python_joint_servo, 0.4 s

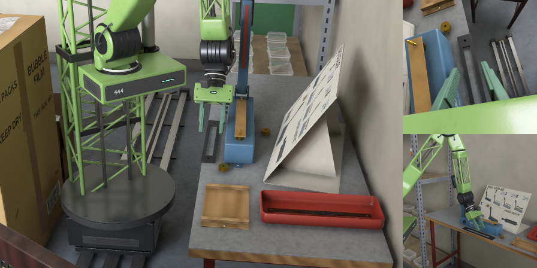R joints -7 34 139 -123 30 -12, 690 -24 42, 44 -37 -82, -64 -77 0, 47. Torso joints 560. Base. Camera 1802 -841 757, -72 51 -46, 57 82 2
arm.servo_j([-0.125, 0.586, 2.421, -2.151, 0.531, -0.201])
arm.gripper.move(0.047)
torso.move(0.560)
base.move(0.000, 0.000, 0.000)

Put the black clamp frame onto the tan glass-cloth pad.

arm.servo_j([-0.126, 0.591, 2.421, -2.155, 0.534, -0.194])
